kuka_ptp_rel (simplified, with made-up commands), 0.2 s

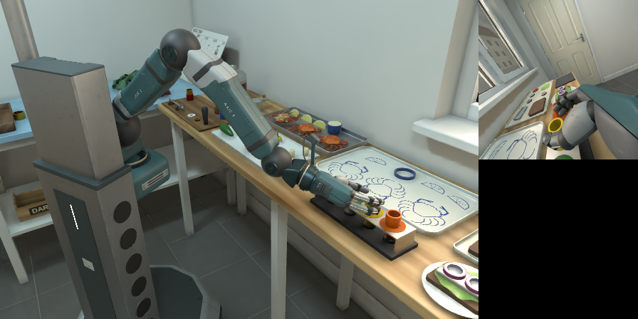R joints 85 39 103 -33 78, 161 -709 97, 65 -66 -37, -72 -69 -3, 46, tips 15 16 125, 24 77 126, 6 77 125. Torso joints 475. Base. Camera -632 -863 605, 74 48 -46, 53 -85 -4

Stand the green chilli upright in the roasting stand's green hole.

PTP_REL {A1 -1.32, A2 -5.27, A3 4.91, A4 2.05, A5 -2.38}
GRIP(46.4)
